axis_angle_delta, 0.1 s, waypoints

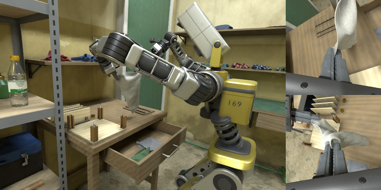R 429 6 1155, 47 49 -73, 40 -86 -32, 4. L 518 143 1071, 9 -71 -69, -74 42 -53, 2. Base. Camera -130 791 1182, 57 -79 -22, -80 -59 6

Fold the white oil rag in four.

right position: -0.2 0.3 -0.3; rotation: 0.37 0.66 -0.66 5.0; gripper: 0.7
left position: 0.7 -0.1 0.3; rotation: 0.44 -0.82 -0.38 4.6; gripper: 0.0
base: 0.0 0.0 0.0
